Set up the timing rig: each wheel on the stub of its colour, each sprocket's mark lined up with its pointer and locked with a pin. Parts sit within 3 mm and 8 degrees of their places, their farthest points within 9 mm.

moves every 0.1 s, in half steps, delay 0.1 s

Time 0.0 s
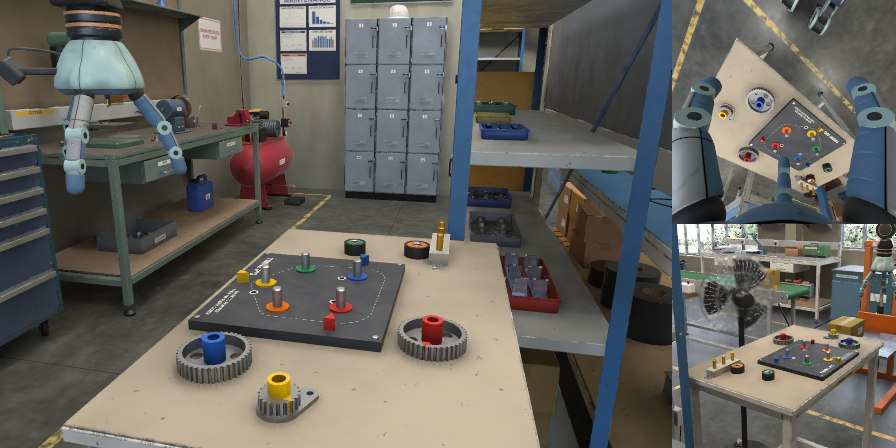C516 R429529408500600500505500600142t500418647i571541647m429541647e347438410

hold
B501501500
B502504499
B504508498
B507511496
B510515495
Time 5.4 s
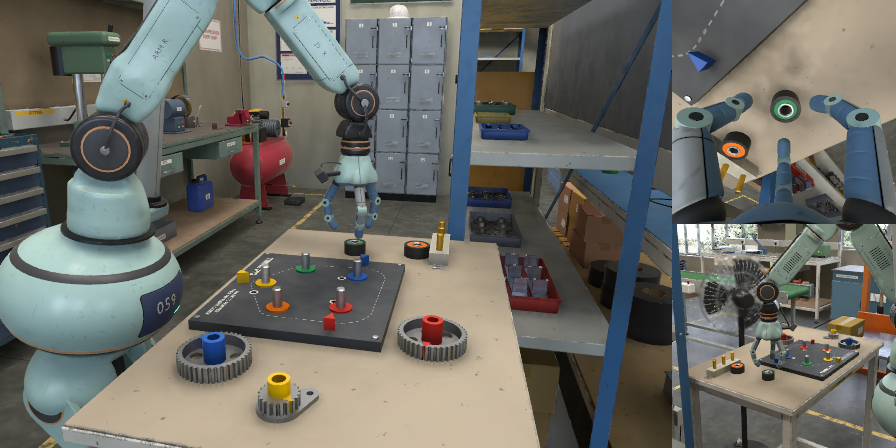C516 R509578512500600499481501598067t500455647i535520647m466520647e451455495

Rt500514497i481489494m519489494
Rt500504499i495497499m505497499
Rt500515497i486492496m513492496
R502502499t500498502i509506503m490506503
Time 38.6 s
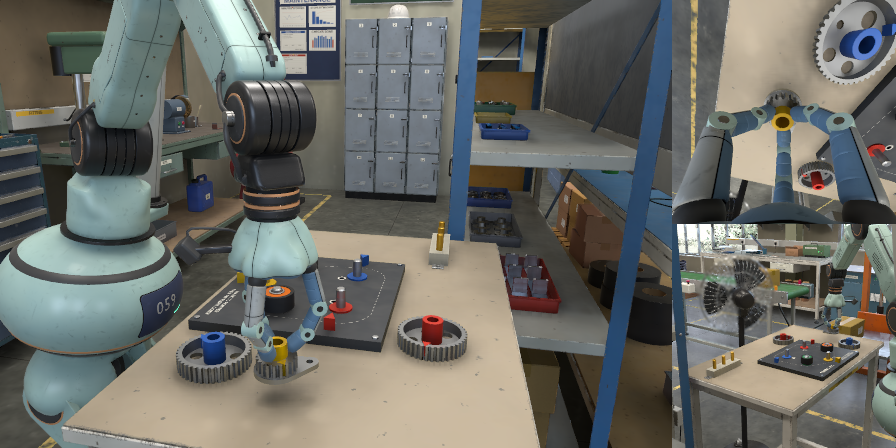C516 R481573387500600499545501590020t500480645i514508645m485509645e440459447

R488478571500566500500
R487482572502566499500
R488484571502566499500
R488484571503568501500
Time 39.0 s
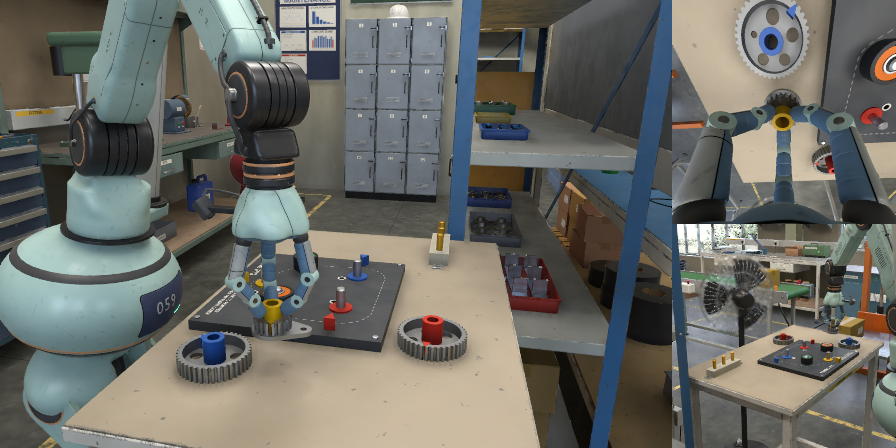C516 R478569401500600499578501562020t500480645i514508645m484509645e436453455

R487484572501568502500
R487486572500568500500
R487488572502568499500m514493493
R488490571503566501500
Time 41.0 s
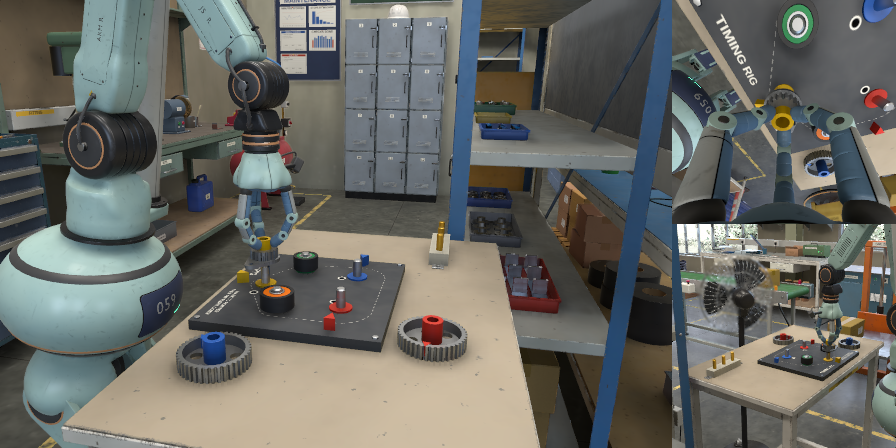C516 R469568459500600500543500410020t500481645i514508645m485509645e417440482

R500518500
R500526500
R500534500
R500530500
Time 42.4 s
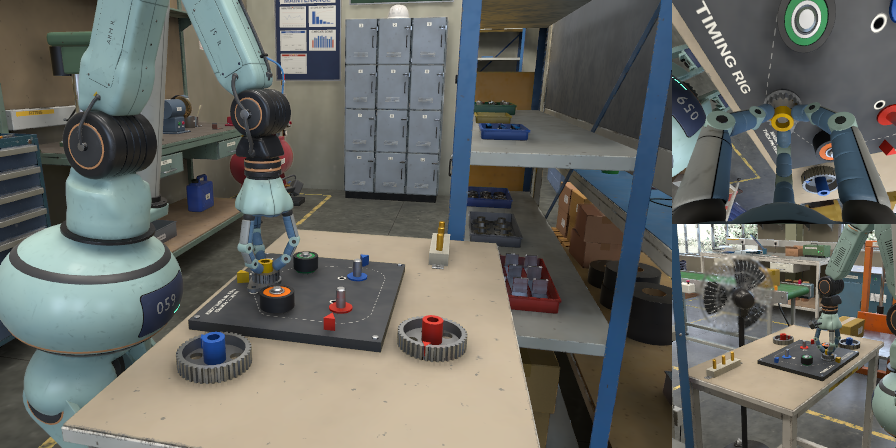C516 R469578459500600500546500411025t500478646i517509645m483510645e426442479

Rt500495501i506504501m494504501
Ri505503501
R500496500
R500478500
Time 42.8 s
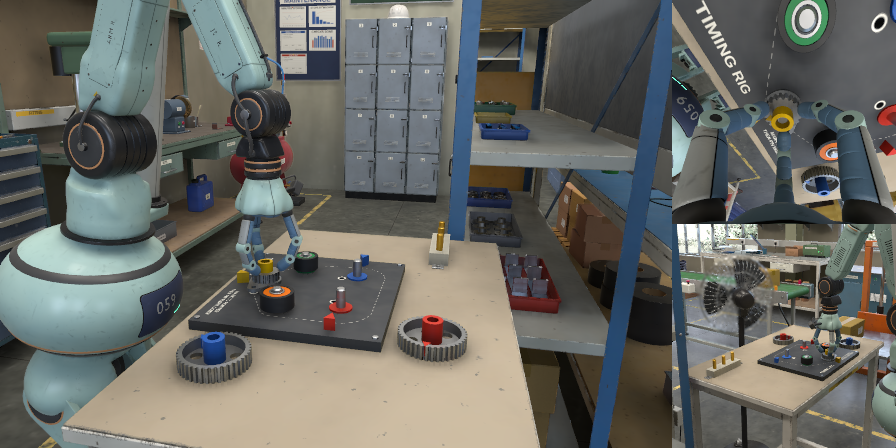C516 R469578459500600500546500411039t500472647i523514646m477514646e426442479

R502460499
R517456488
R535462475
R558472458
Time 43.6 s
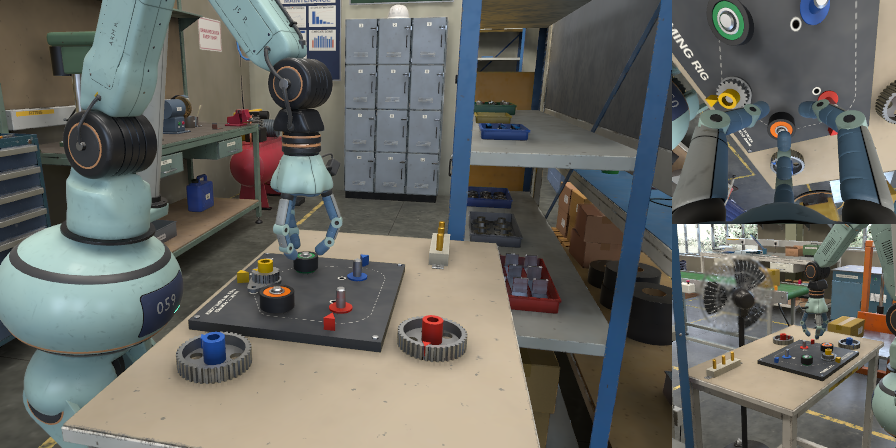C516 R488567446500600500547500412039t500472647i524514646m476514646e430444476

R588504438
R586508439
R587510436499498498500
R586514439
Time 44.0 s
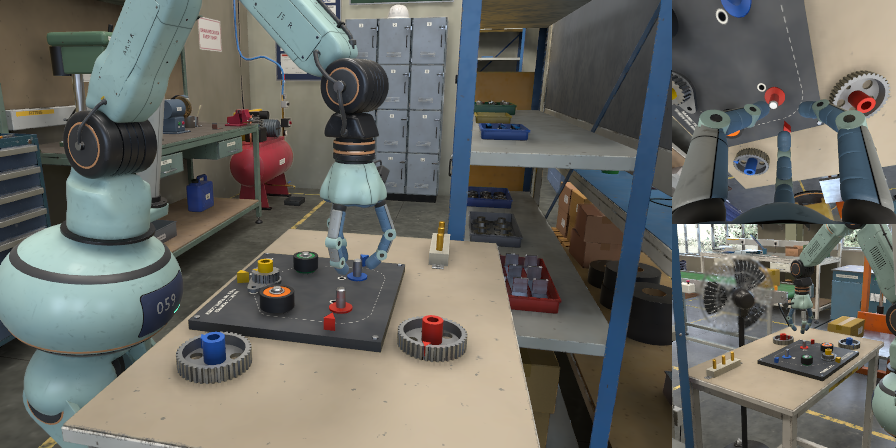C516 R510568430500600500548500412039t500472647i524514646m476514646e448456465

R585516440499498498500
R585522440
R578526445
R558530458497498499500
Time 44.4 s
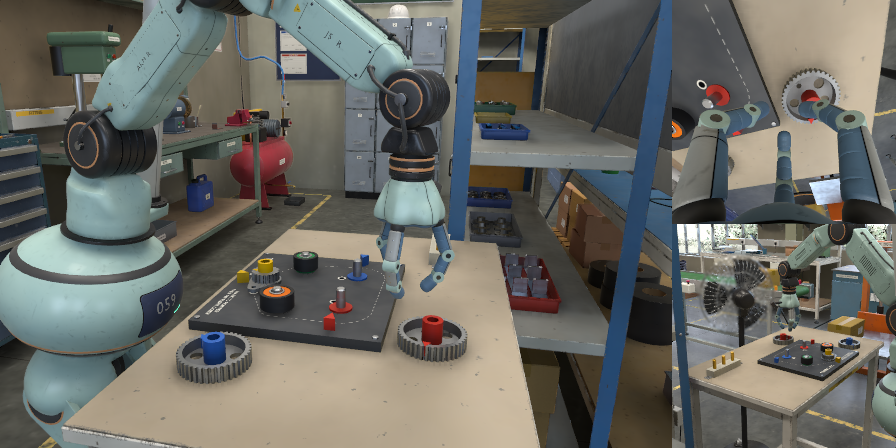C516 R526571418500600500549500413039t500472647i524514646m476514646e458466458

R533528476
R516518491499500498500
hold
hold
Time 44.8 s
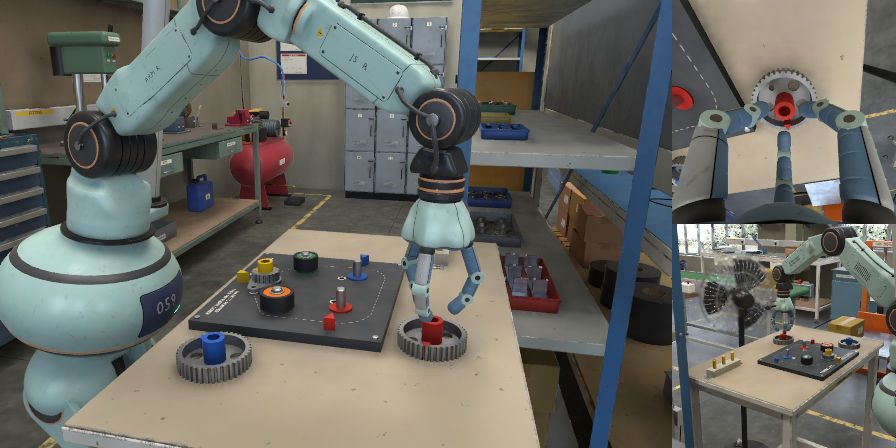C516 R532576414500600500550500413039t500472647i524514646m476514646e465476453

hold
R500514500
R500526500
R500528500
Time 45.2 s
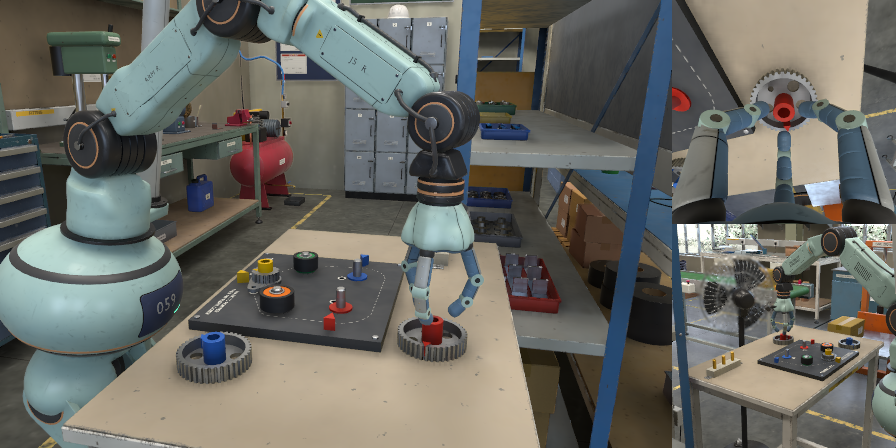C516 R532579414500600499550499413039t500472647i524514646m476514646e465477453

R500522500
R500518500
R500516500
hold
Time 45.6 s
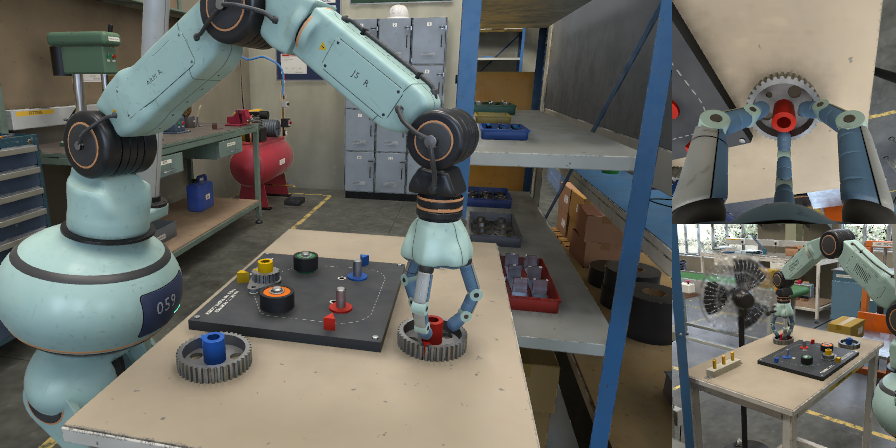C516 R532583413500600499550499413039t500472647i524514646m476514646e466479452

hold
R500500500
hold
Rt500505500i497498500m504498500
hold
Rt500505500i497498500m504498500
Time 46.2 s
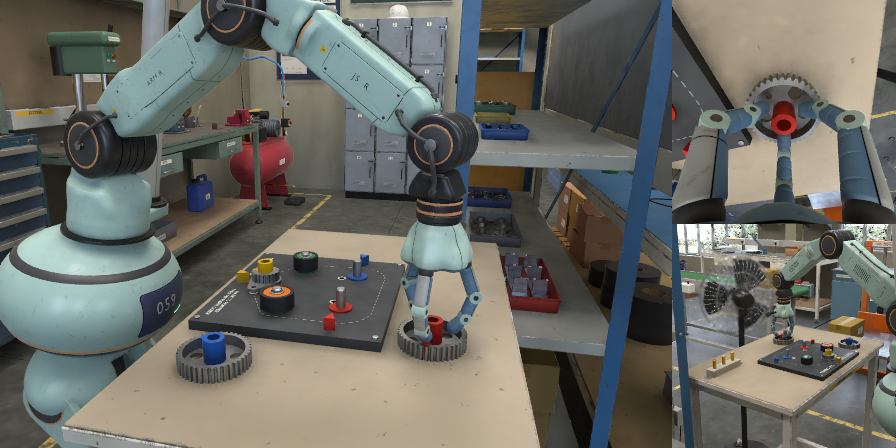C516 R532584413500600499550499413038t500473647i523514646m477514646e466479452

Rt500505500i497498500m504498500
Rt500505500i497498500m504498500
Rt500505500i497498500m504497500
Rt500500499i496498500m504497500
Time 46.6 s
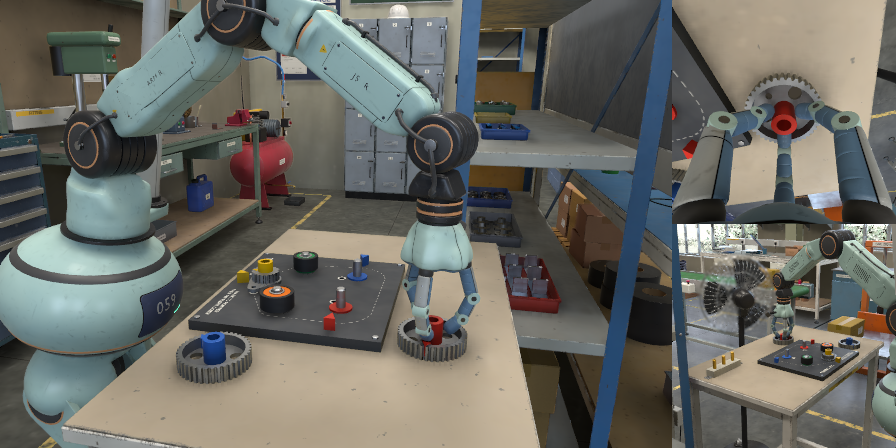C516 R532584414500600499550499413027t500479647i520511646m482511646e466479452

Rt500502499i499500500m501499500
Rt500509496i492495496m509495495
Rt500517493i484491491m517490490
R500496500t500520490i478487487m523487486
R498476501i479487487m522487486
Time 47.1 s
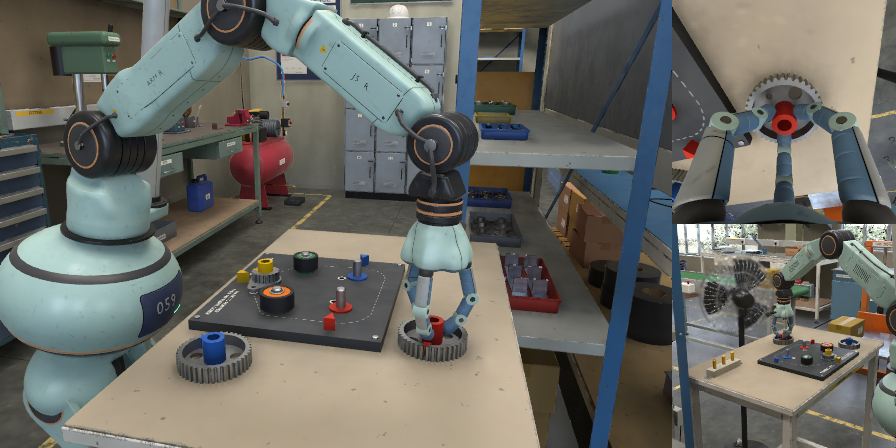C516 R532584413500600499550499413023t500481647i518510646m484510646e466479452

R494452505500498500500t500518491
R470436520500494500500
R444430536500490500500
R422440551500488500500
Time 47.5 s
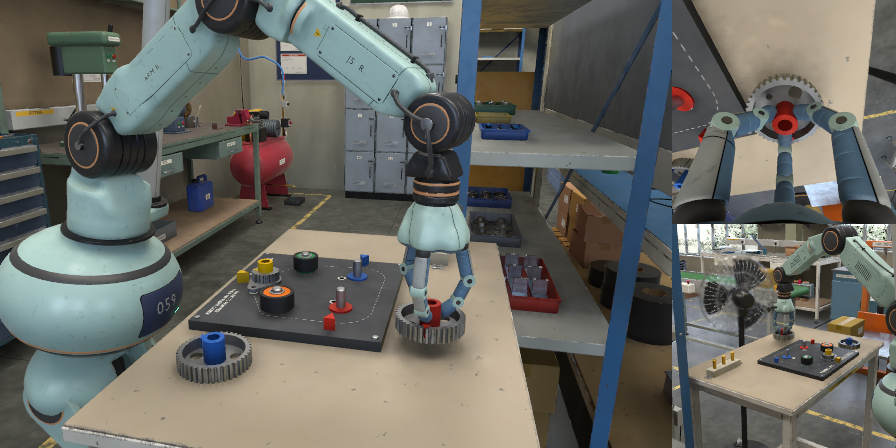C516 R528574416500600499552499415022t500482646i518510646m484510646e459469457

R410458558500488500500
R409478561501490502500
R413490559501490502500
R430502545501492502500
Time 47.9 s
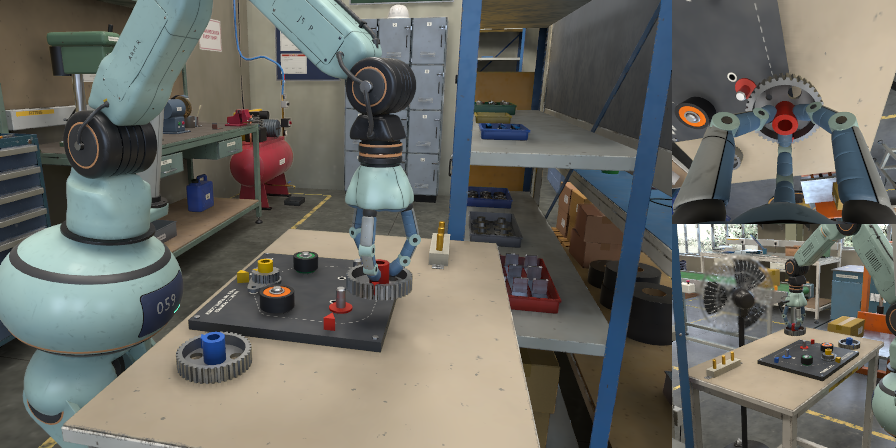C516 R512567427501600499558499419022t500482646i518510646m485510646e448456464

R452510530
R478508514501498502500
Rm520486487
hold
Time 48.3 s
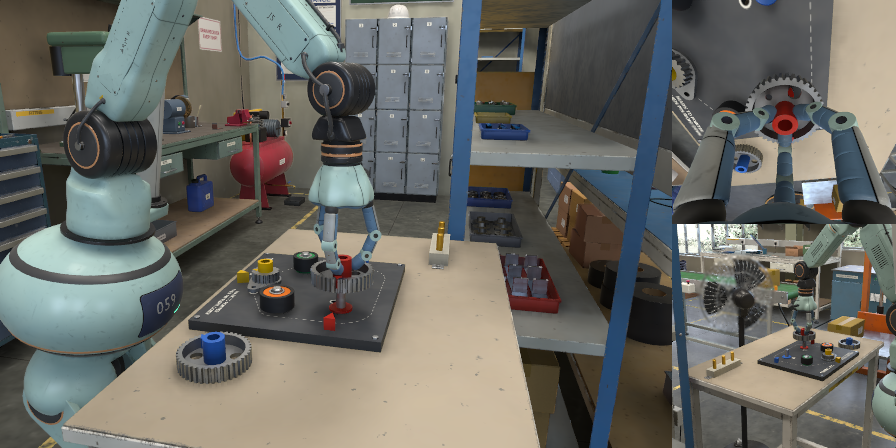C516 R501569435501600499562499421022t500482646i518510646m485510646e442451468

hold
R498504501502506499500
R498510501502510499500
R498512501500508500500
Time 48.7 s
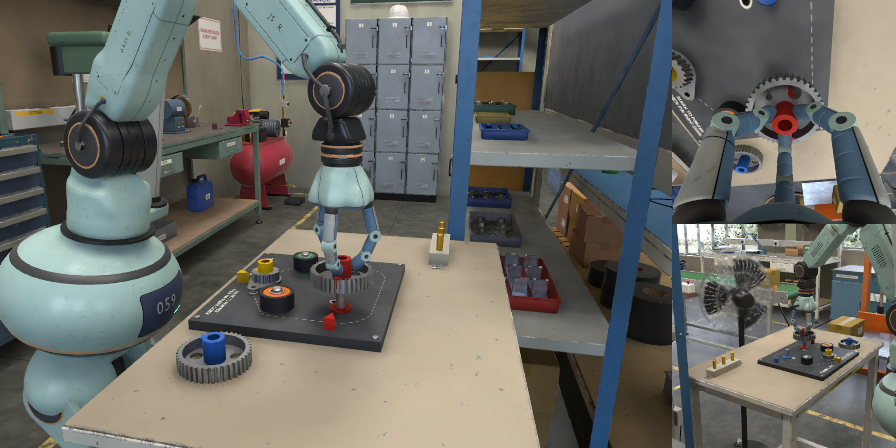C516 R500570435501600500560500420022t500482646i518510646m484510646e442452468

R500512500500504500500
R500514500
R500518500
R498526501
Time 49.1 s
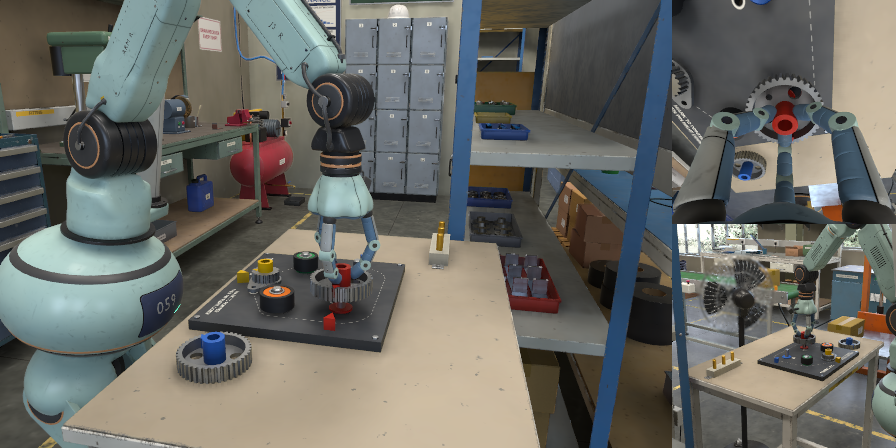C516 R500573435500600500557500418022t500482646i518510646m484510646e444453467

R500530500
R500522500
R500512500
Ri478488487m520485487
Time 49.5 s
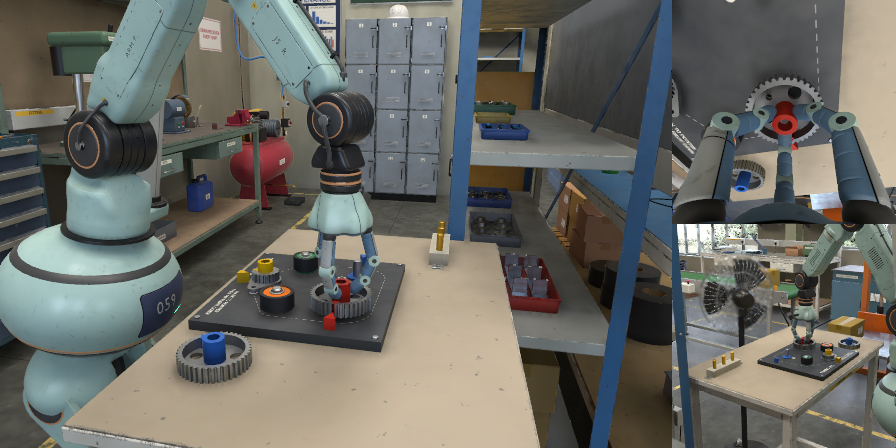C516 R500579435500600500557500418022t500482646i518510646m484510646e447455465

hold
hold
R500502500t500509496i489494494m511492494
Rt500501500i500499500m501500500
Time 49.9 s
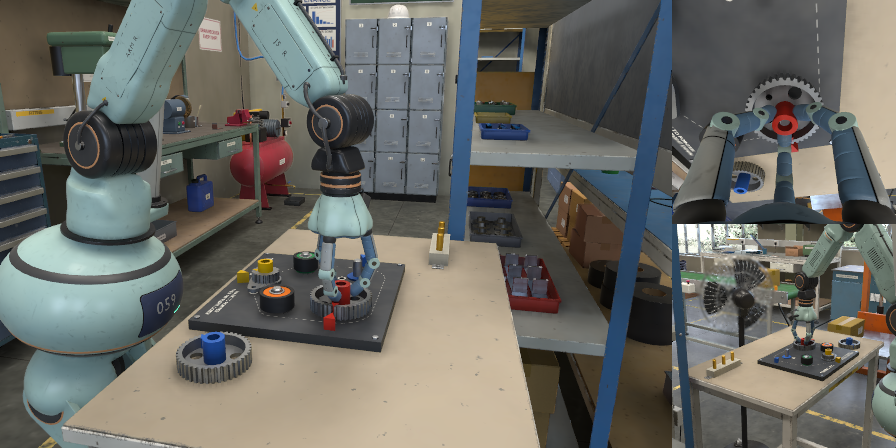C516 R501579435501600500557500418022t500482646i517510646m484510646e447455465

Rt500498500i502501500m498501500
Rt500496500i503502500m497502500
Rt500492500i506504500m493503500
Rt500491500i507504500m493503500
Rt500495500i503502500m495502500
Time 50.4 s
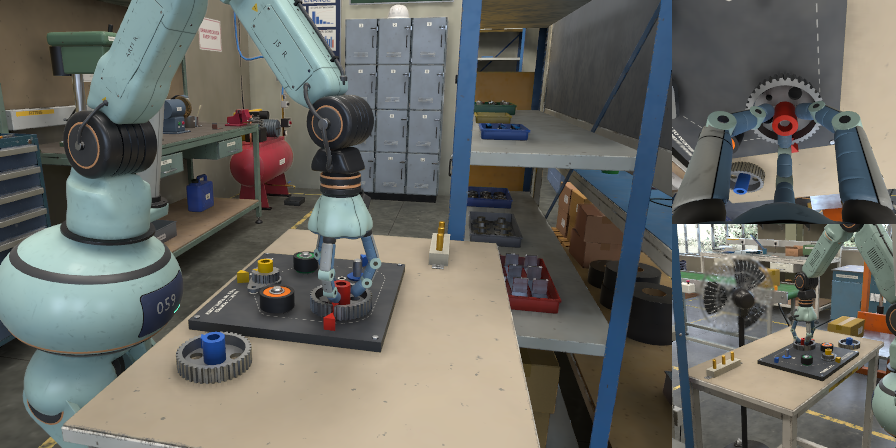C516 R501579435501600500557500418031t500477647i521512646m481512646e447455465

hold
R500488500
R500468500i500499501
R494456496
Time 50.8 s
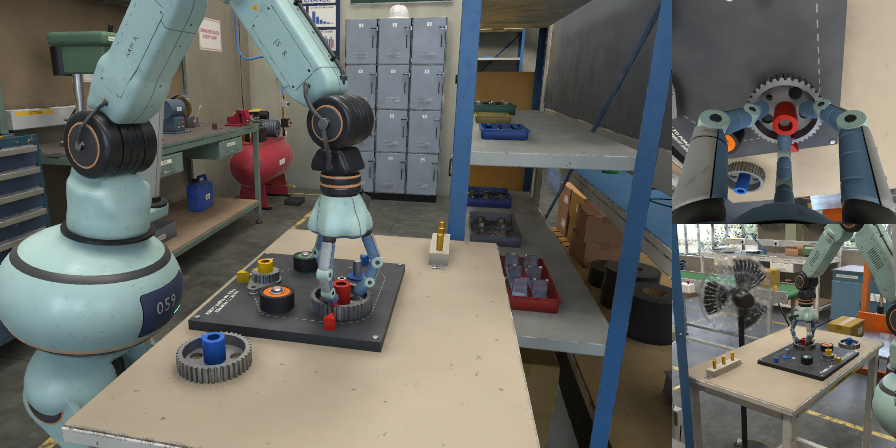C516 R501578435501600500557500418041t500472647i524514646m476514646e447455465

R483458488500498500500
R465466472501490502500
R443480451501482502500
R425494437500476500500
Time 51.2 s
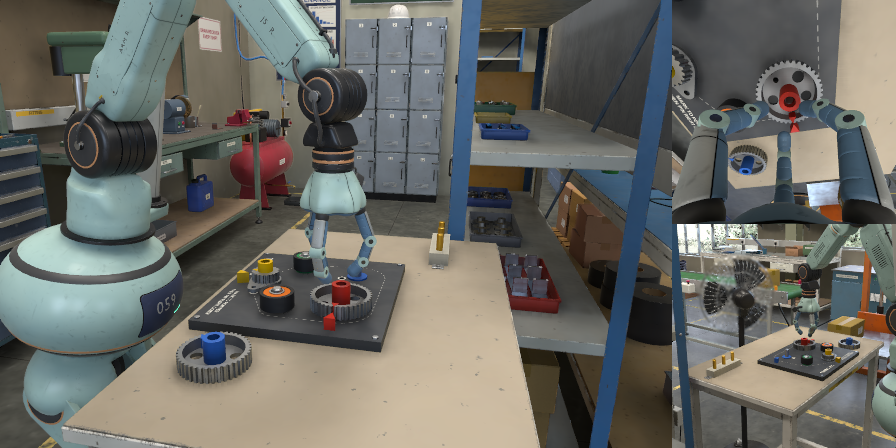C516 R495569430500600500562500421040t500472647i525514647m476514646e439450466

R418500432500472500500
R417506433498470501500
R417510433498472501500
R417516433498472501500
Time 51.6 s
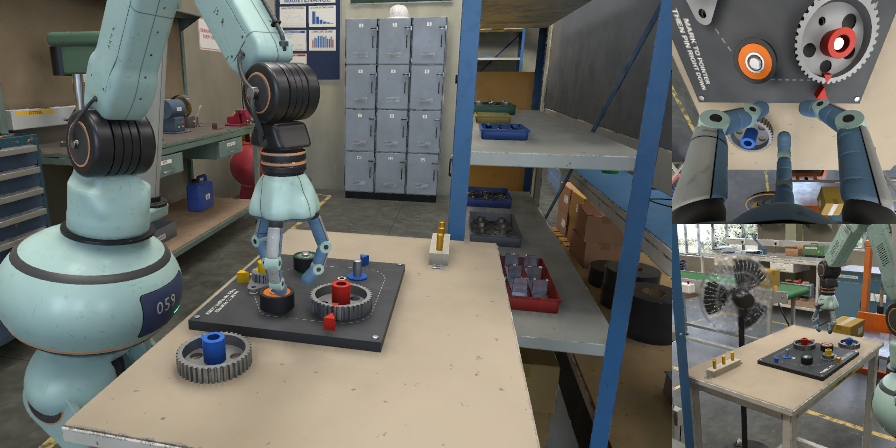C516 R477570416501600500577500436040t500472647i525514647m476514646e433448462

R419522434498472501500
R436524446498478501500
R455526463499486503500
R476522480
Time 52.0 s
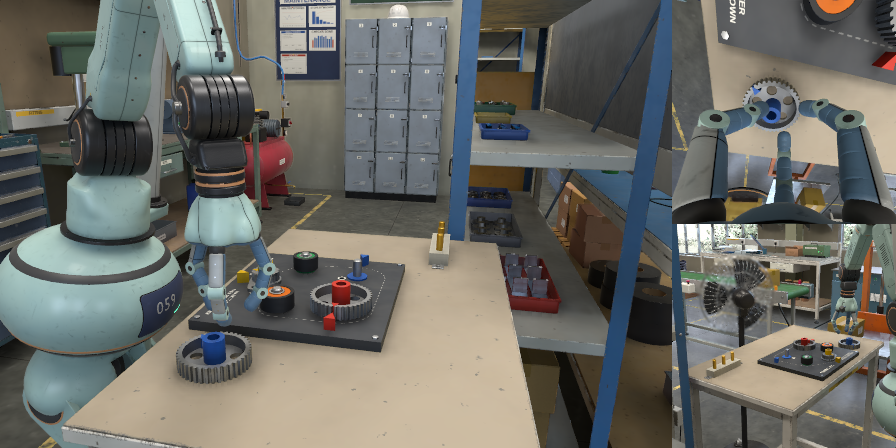C516 R462574404501600500586499450040t500472647i525514647m476514646e431449456

R490512492498498501500
hold
hold
hold
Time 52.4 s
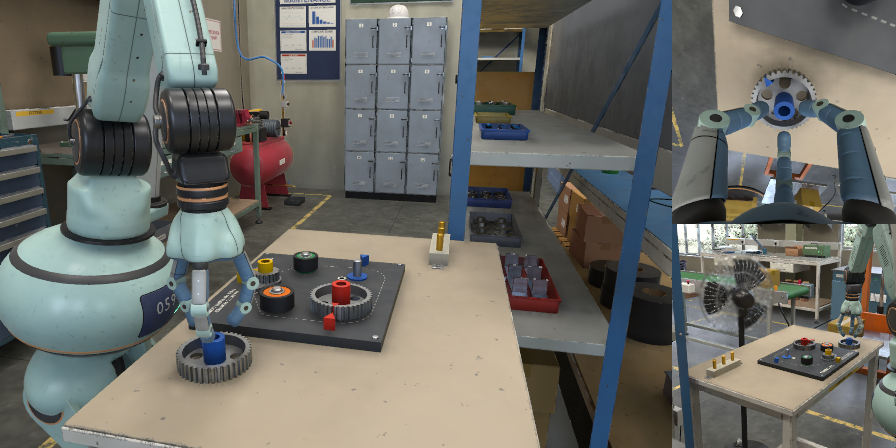C516 R459576401500600500588500452040t500472647i525514647m476514646e431451454

R501514502
R501526502
R500528500
R500522500
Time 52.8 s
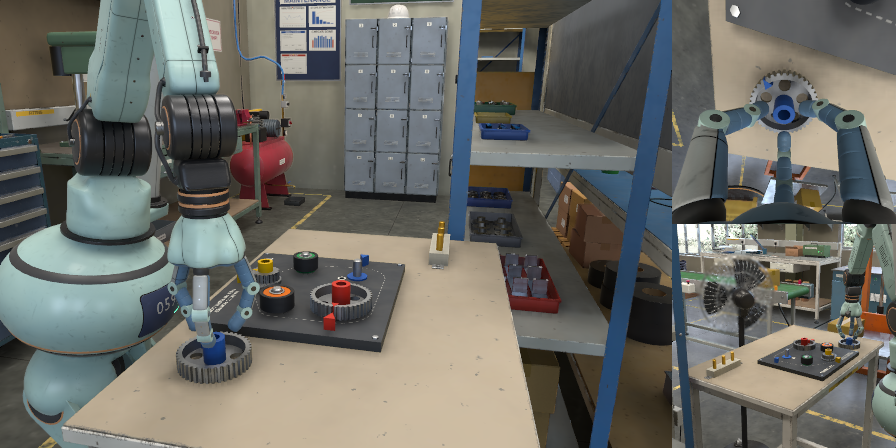C516 R459580401500600499588500452040t500472647i525514647m476514646e432452452

R500518500
R500516500
hold
hold
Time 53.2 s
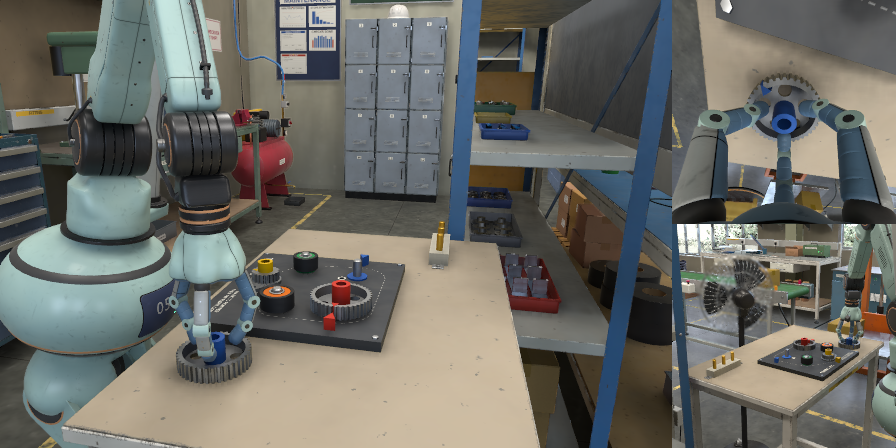C516 R459584401500600499588500452040t500472647i525514647m476514646e434454450

R500500500
hold
Rt500505500i495497500m504498500
hold
Rt500505500i495497500m504498500
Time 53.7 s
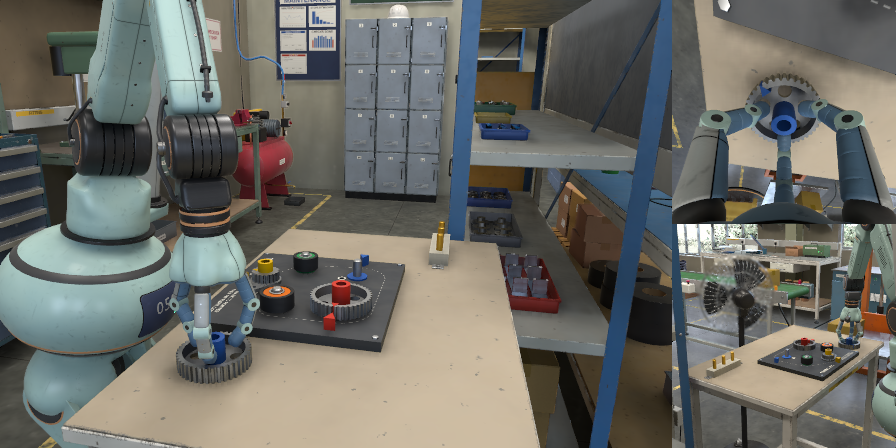C516 R459584401500600499588500452036t500474647i523513647m477513646e434454450

Rt500505500i494497499m504497500
Rt500505500i495497500m504497500
Rt500505500i495498500m504497500
Rt500501500i498499500m501500500
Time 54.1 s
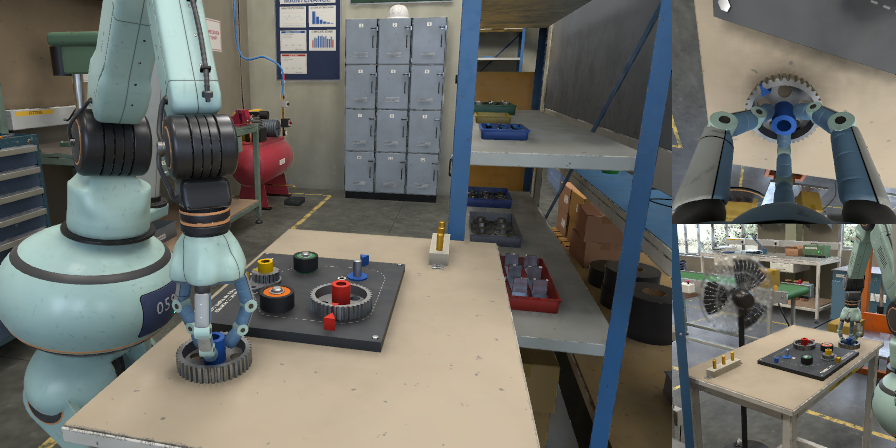C516 R459584401500600499588500452026t500479647i518510648m481511647e434454450

Rt500508497i490495495m509495496
Rt500514493i482489489m517490491
Rt500519490i476486484m523487486
R500496500t500516492i480488488m519489489
R501476502t500512494i484491491m516491491
R505454506500502500500t500513494i483491490m517490491
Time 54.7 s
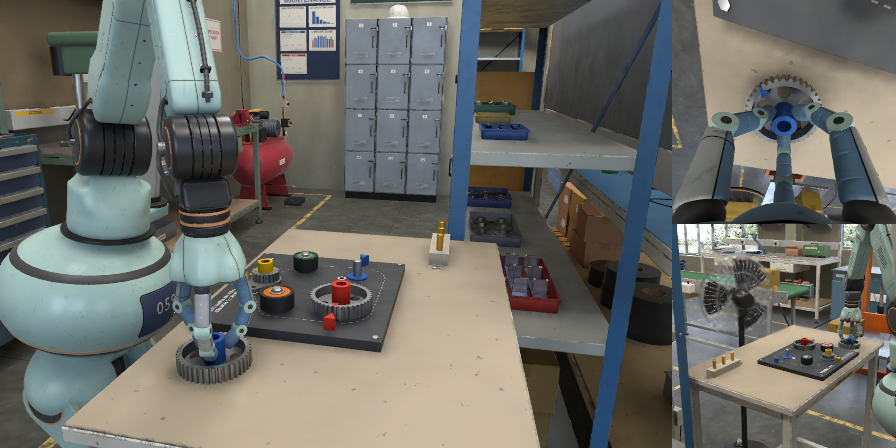C516 R459583401500600500588500452023t500481646i517509646m482510646e433453451

R521440526500510500500t500515493i480490489m519489489
R538430551500520500500t500516492i478488487m521488488
R552440571500528500500t500517491i477488486m522487486
R559454581502530499500
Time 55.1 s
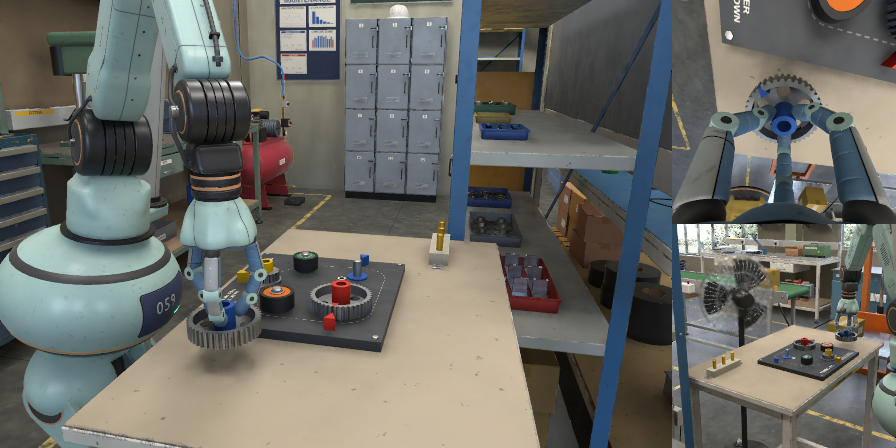C516 R463572407500600499584500446023t500481646i517509646m482510646e430448459

R562468584503530501500
R564476583503532501500
R565484585502532499500
R565486589501532497500
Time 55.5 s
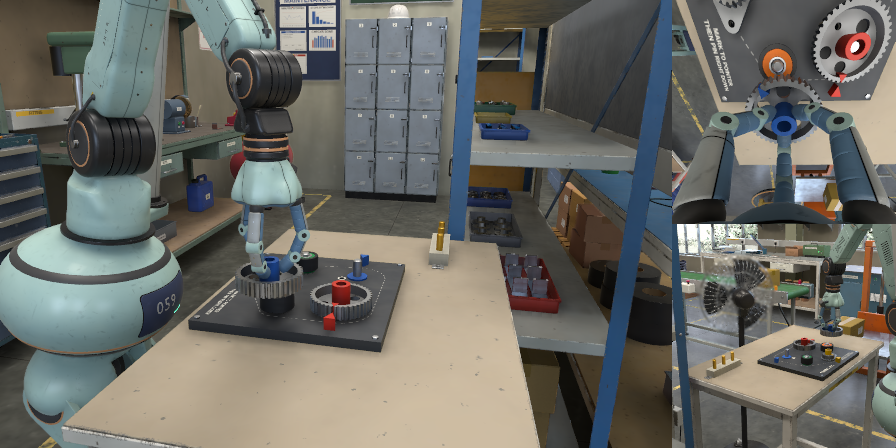C516 R479564427499600500567500425022t500482646i516509646m483510646e429445471

R565490589500530500500
R566494587500530500500
R566500587502532499500
R564502587502532499500
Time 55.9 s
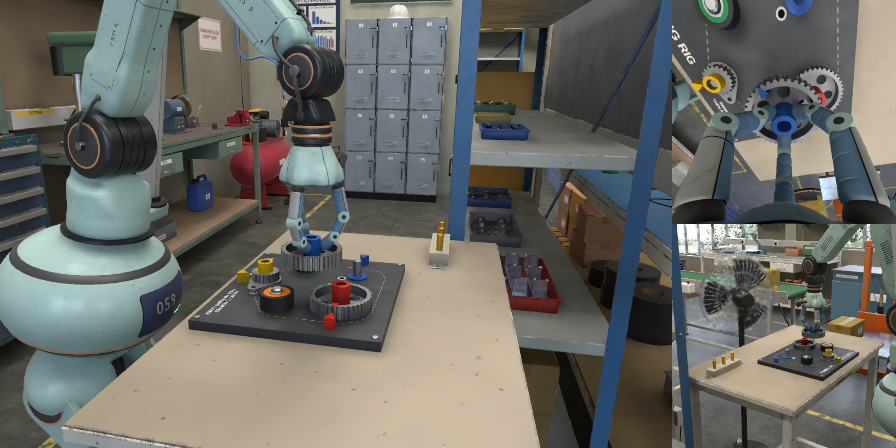C516 R491563444499600499550499413022t500482646i517509646m483510646e432445475

R563508586502530499500
R560516578501526497500
R544524557501518497500
R527526536502510499500
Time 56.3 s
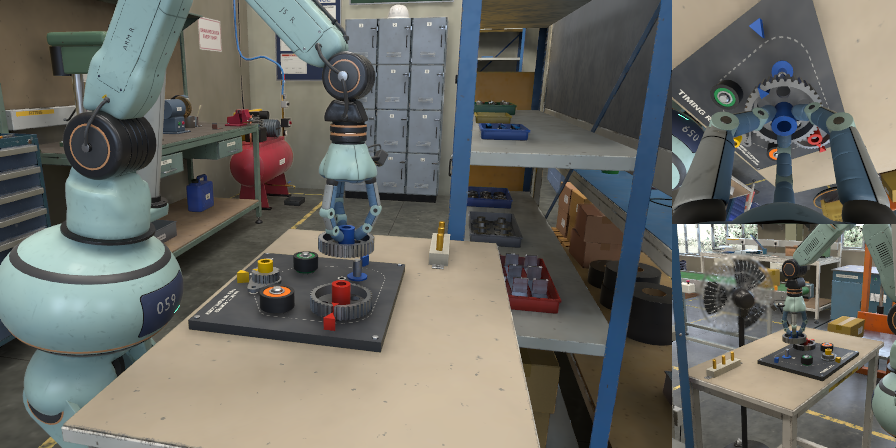C516 R506565464500600499528499404022t500482646i517509646m483510646e441449479

R512516517
hold
R500498500
R500498500
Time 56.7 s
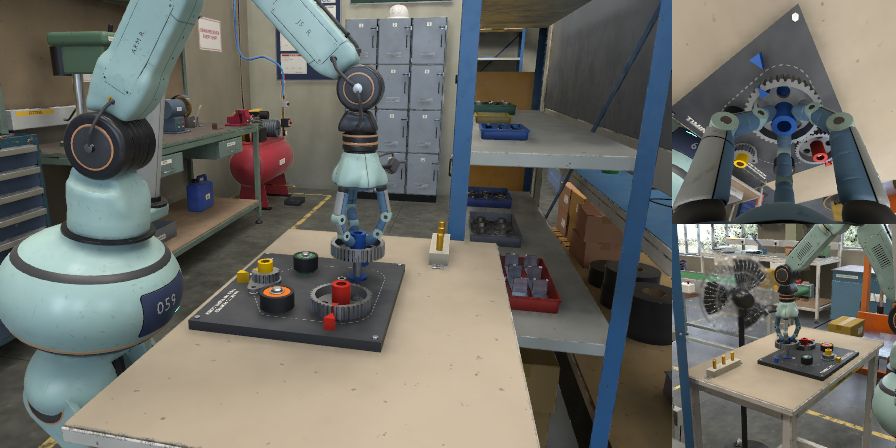C516 R509568467500600500525500403022t500482646i517509646m483510646e443450479

hold
R500504500500506500500
R500510500499512498500
R500512500499510498500
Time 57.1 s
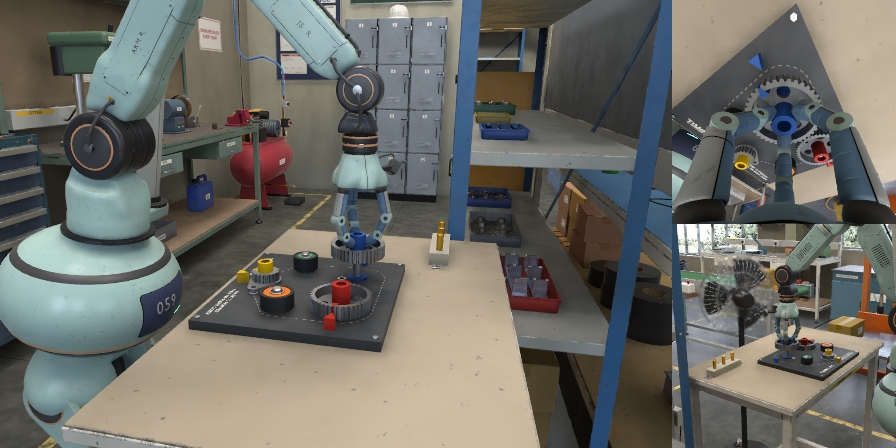C516 R509569467500600500522500402022t500482646i517509646m483510646e444450479

R500512500
R500514500500502500500
R500518500
R500526500
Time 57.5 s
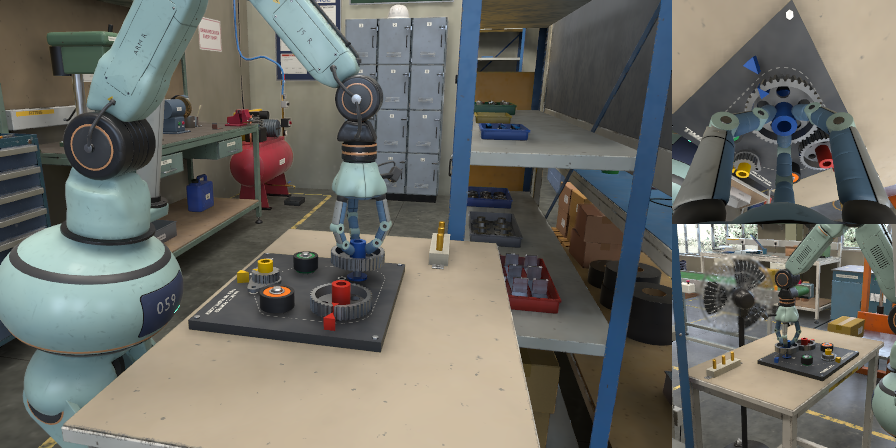C516 R509574467501600500518499402022t500482646i517509646m483510646e446452478

R500530500
R500522500
R500514500
hold
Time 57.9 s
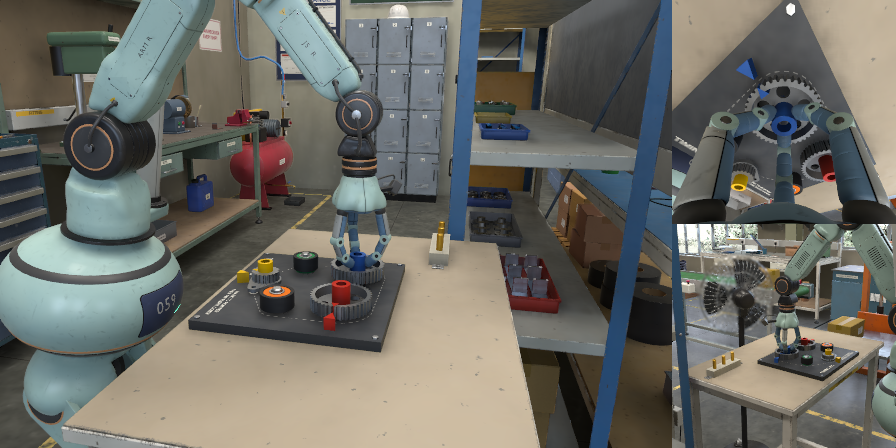C516 R509579467501600500518499402022t500482646i516509646m483510646e449454478

R500500500
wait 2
R500502500t500508496i487494494m512493494
Rt500499500i499500500m501500500
Rt500498500i502501500m498501500
Rt500496500i503502500m497502500
Rt500494500i506504500m495503500
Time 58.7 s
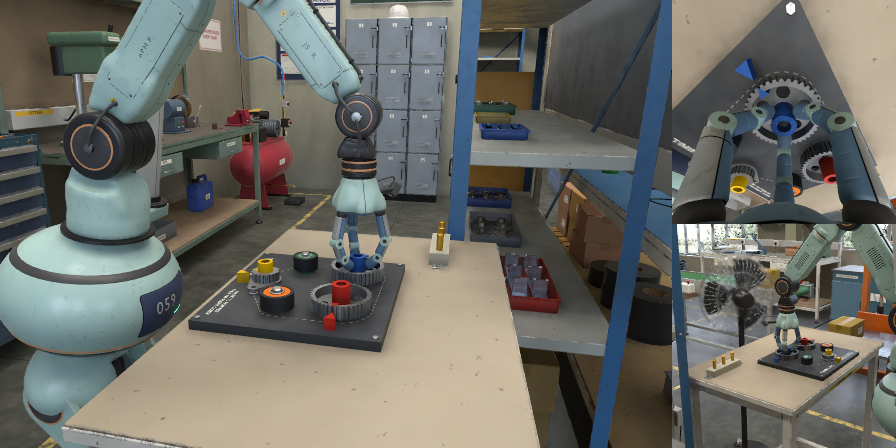C516 R509579467501600499518499402028t500479646i519510647m480512646e449454478

R500500500t500494500i506504500m494503500
Ri504502500m497501500
hold
R500488500
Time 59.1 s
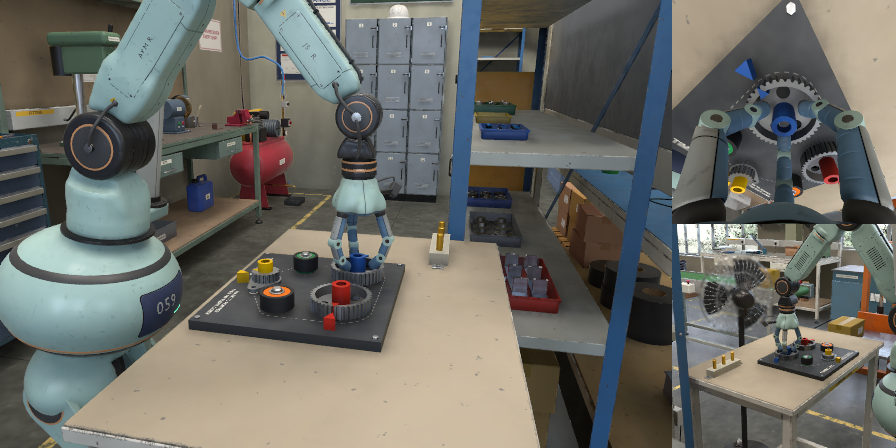C516 R509579467501600500518499402039t500473646i524513647m476514646e449454478

R500468500
R504456505
R517454512
R537462527500498500500
